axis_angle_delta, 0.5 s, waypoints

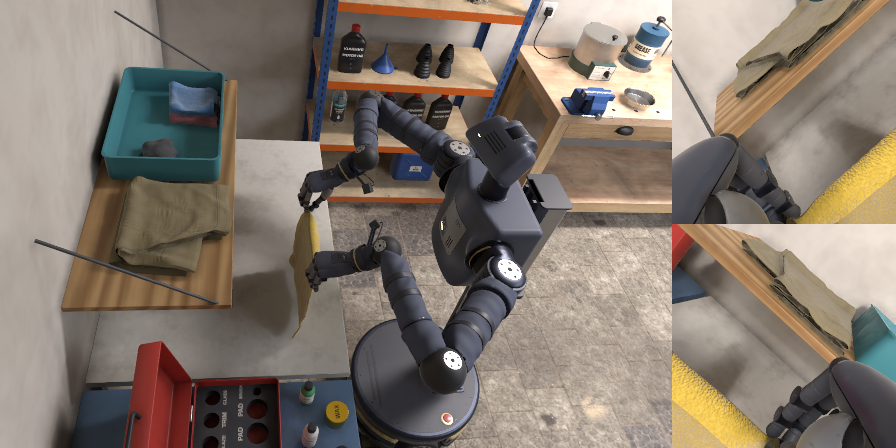R 506 -125 1088, 26 5 -96, 95 18 26, 0, tips 16 40 125, 21 55 126, 4 54 126, -12 48 122, -28 49 109. L 505 130 1087, 25 -4 -97, -95 16 -26, 0, tips 11 -39 124, 18 -52 126, 4 -49 124, -12 -47 122, -28 -49 109. Base. Camera 689 950 2204, -17 -66 -73, -99 10 13

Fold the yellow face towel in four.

right position: -2.5 0.0 2.7; rotation: -0.32 0.95 0.00 0.2; thumb: 0.2 2.5 -1.0; index: -0.1 -1.3 -0.5; middle: 0.1 -0.7 -0.4; ring: 0.0 -0.1 0.0; little: 0.0 0.0 0.0
left position: -2.4 0.1 2.8; rotation: 0.64 0.76 -0.12 0.1; gripper: 0.1; thumb: 0.6 -2.2 -0.9; index: 0.1 1.6 -0.6; middle: 0.1 0.4 -0.2; ring: 0.0 0.1 0.0; little: 0.0 0.0 0.0
base: 0.0 0.0 0.0
